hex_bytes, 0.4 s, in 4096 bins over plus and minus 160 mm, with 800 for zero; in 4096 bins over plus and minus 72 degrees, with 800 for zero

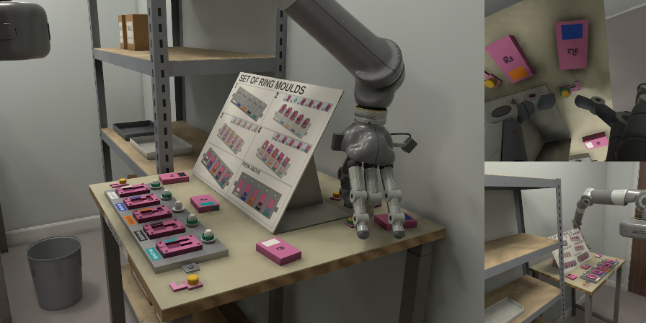R 221 345 822, -9 100 -2, 12 -1 -99, 31, tips 0 -28 158, 30 125 157, 0 26 160, -30 119 162. Base. Camera 376, 0 28 96, 100 0 0

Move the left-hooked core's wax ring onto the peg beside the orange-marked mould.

8047FF8AB7FE8017E4CB9800800800800800800800800800800800800800800800
